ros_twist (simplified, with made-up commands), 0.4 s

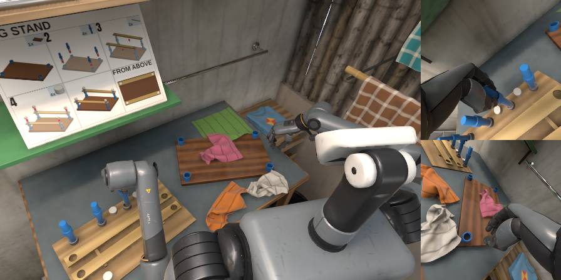R 558 -205 935, 1 0 -100, 53 85 1, 10, tips 17 33 124, 25 60 125, 6 60 125, -14 60 121. L 468 401 937, 1 0 -100, -93 -38 -1, 13, tips 16 -30 123, 25 -60 124, 6 -61 126, -13 -55 121. Base. Camera -116 283 1730, 67 -20 -71, -23 -97 7

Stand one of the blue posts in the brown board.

right_twist: {linear: {x: 0.000, y: 0.000, z: 0.000}, angular: {x: 0.00, y: 0.00, z: 0.00}}
right_gripper: {position: 0.011}
right_thumb: {thumb_x: 0.000, thumb_y: 0.000, thumb_z: 0.000}
right_index: {index_x: 0.000, index_y: 0.000, index_z: 0.000}
right_middle: {middle_x: 0.000, middle_y: 0.000, middle_z: 0.000}
right_ring: {ring_x: 0.000, ring_y: 0.000, ring_z: 0.000}
left_twist: {linear: {x: 0.000, y: -0.001, z: 0.003}, angular: {x: 0.00, y: 0.00, z: 0.00}}
left_gripper: {position: 0.000}
left_thumb: {thumb_x: 0.003, thumb_y: 0.000, thumb_z: 0.000}
left_index: {index_x: 0.000, index_y: 0.000, index_z: 0.000}
left_middle: {middle_x: 0.000, middle_y: 0.002, middle_z: -0.002}
left_ring: {ring_x: 0.000, ring_y: 0.000, ring_z: 0.000}
cmd_vel: {linear: {x: 0.000, y: 0.000}, angular: {z: 0.000}}
